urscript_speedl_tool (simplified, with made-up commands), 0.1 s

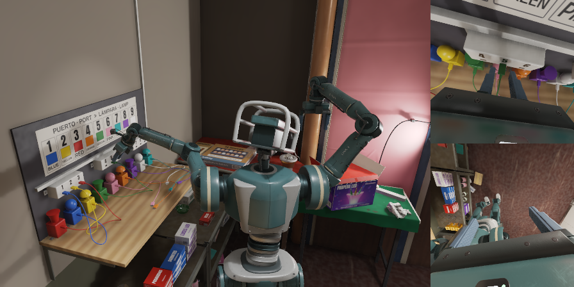R 463 413 1316, 0 100 0, 100 0 4, 110. L -518 614 1413, -57 80 18, 31 0 95, 30. Base. Camera 827, 0 35 94, 100 0 0

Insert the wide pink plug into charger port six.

right: speedl(in_tool([0.000, 0.000, 0.000, 0.00, 0.00, 0.00]), a=5)
right: rq_move(0)
left: speedl(in_tool([-0.051, -0.002, -0.114, 0.00, 0.00, 0.00]), a=5)
left: rq_move(186)
set_base([0.000, 0.000, 0.00])
